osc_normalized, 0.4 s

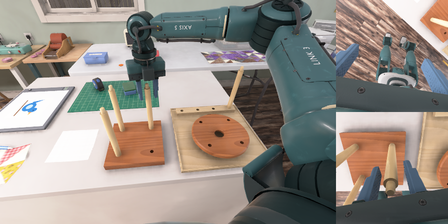R 509 -214 188, 1 0 -100, -23 -97 -1, 40. L 390 147 415, 0 0 -100, 0 -100 0, 110. Base. Head -31 40. Camera 102 -45 478, 65 -40 -64, -52 -85 0

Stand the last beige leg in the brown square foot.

[-0.032, -0.166, 0.448, 0.000, -0.004, -0.083, 0.27, 0.000, 0.000, 0.000, 0.000, 0.000, 0.000, -1.00, 0.000, 0.000, 0.000, 0.000, 0.000]
